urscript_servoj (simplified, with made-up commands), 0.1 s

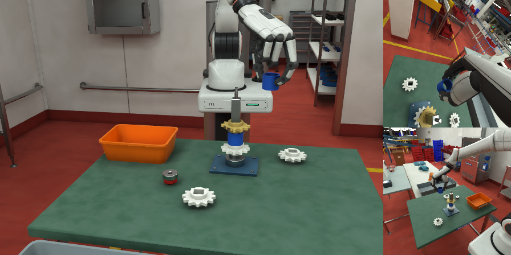R joints -2 4 106 20 61 -87, 582 136 287, -1 -1 -100, 58 82 -2, 37, tips 21 37 176, 34 95 178, 9 96 178, -14 61 79, -31 60 72. Torso joints 577. Base. Camera 1603 39 517, -93 -11 -35, -11 99 -2
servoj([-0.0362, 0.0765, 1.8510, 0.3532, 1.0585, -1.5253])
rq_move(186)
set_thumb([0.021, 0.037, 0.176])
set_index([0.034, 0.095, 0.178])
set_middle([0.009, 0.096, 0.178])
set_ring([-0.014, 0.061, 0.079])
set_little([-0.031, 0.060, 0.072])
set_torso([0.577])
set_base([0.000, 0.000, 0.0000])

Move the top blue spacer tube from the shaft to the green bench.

servoj([-0.0970, 0.1367, 1.8980, 0.4594, 0.9082, -1.5225])
rq_move(214)
set_thumb([0.023, 0.062, 0.169])
set_index([0.032, 0.083, 0.175])
set_middle([0.008, 0.084, 0.174])
set_ring([-0.014, 0.062, 0.079])
